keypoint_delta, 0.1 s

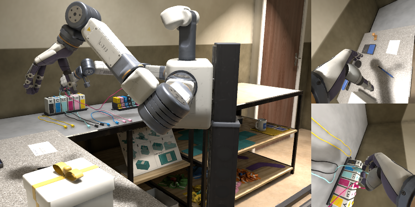R -514 300 1662, -28 70 66, -92 0 -39, 0, tips 18 37 106, 21 53 107, 6 45 63, -10 43 56, -22 42 51. L -290 143 818, 0 100 0, 99 0 -11, 96, tips 15 12 123, 21 -106 124, 4 -106 125, -13 -107 122, -28 -104 102. Base. Camera 458, 0 22 98, 100 0 0

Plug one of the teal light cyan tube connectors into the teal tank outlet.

R472509532500456534499456537t501509495i500492495m500500500r500500500l500500500 L499500500 B500500500
